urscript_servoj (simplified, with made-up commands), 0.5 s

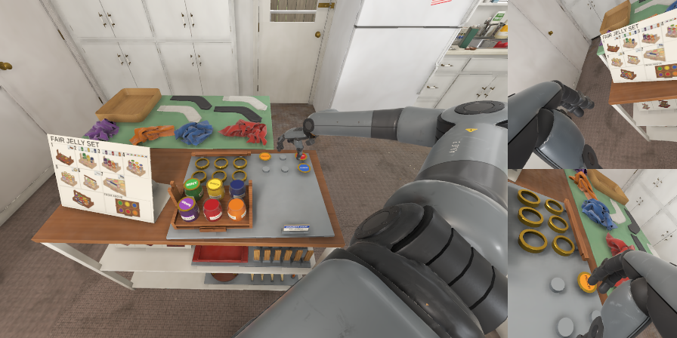R joints 21 95 -46 94 106 -27 -17, 539 -523 152, 3 0 -100, 97 25 3, 73, tips 16 2 124, 28 91 125, 6 91 125, -13 40 67. L joints -3 65 43 133 77 -103 25, 416 421 445, 0 0 -100, -100 0 0, 96, tips 17 13 122, 29 -106 123, 6 -107 125, -18 -107 121. Torso joints 737. Base. Head -35 46. Camera 116 -46 692, 57 -40 -72, -57 -82 0
right: servoj([0.3728, 1.6628, -0.7962, 1.6413, 1.8565, -0.4696, -0.2998])
right: rq_move(62)
right: set_thumb([0.016, 0.002, 0.124])
right: set_index([0.028, 0.091, 0.125])
right: set_middle([0.006, 0.091, 0.125])
right: set_ring([-0.013, 0.040, 0.067])
left: servoj([-0.0453, 1.1387, 0.7537, 2.3255, 1.3462, -1.8023, 0.4306])
left: rq_move(0)
left: set_thumb([0.017, 0.013, 0.122])
left: set_index([0.029, -0.106, 0.123])
left: set_middle([0.006, -0.107, 0.125])
left: set_ring([-0.018, -0.107, 0.121])
set_torso([0.737])
set_base([0.000, 0.000, 0.0000])
set_head([-0.6064, 0.8043])

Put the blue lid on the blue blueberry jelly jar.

right: servoj([0.3246, 1.4452, -0.6742, 1.1645, 2.1690, -0.6884, -0.9117])
right: rq_move(61)
right: set_index([0.028, 0.092, 0.125])
right: set_ring([-0.013, 0.040, 0.066])
left: servoj([-0.0450, 1.1392, 0.7531, 2.3230, 1.3460, -1.8018, 0.4290])
set_base([0.000, 0.000, 0.0001])
set_head([-0.6048, 0.8034])
